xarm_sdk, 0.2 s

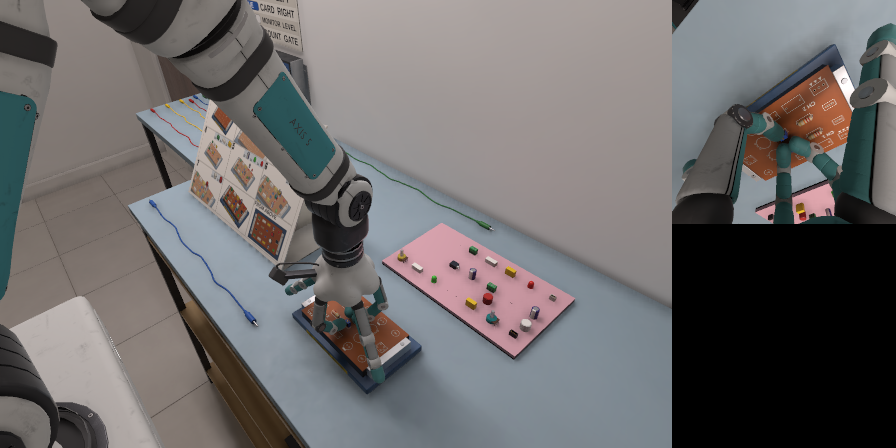R 473 54 840, 0 0 -100, 100 -1 0, 12, tips 0 -14 132, 113 -36 129, 8 11 133, -9 11 133, -112 -37 130. Base. Camera 195 -317 1403, 47 64 -61, 77 -63 -7
arm.set_servo_cartesian([472.7, 53.6, 840.5, -179.8, -0.3, 89.7])
arm.set_gripper_position(65)
arm.move_thumb(0.0, -13.8, 132.4)
arm.move_index(112.6, -36.4, 129.5)
arm.move_middle(8.3, 11.1, 133.2)
arm.move_ring(-8.6, 11.5, 133.1)
arm.move_little(-111.8, -36.6, 130.1)
base.move(0.0, 0.0, 0.0)

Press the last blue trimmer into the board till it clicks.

arm.set_servo_cartesian([472.0, 53.7, 843.6, -179.8, -0.3, 89.7])
arm.move_thumb(0.0, -13.7, 132.4)
arm.move_index(112.6, -36.2, 129.5)
arm.move_middle(8.7, 10.8, 133.2)
arm.move_ring(-8.4, 11.1, 133.1)
arm.move_little(-112.5, -36.9, 129.4)
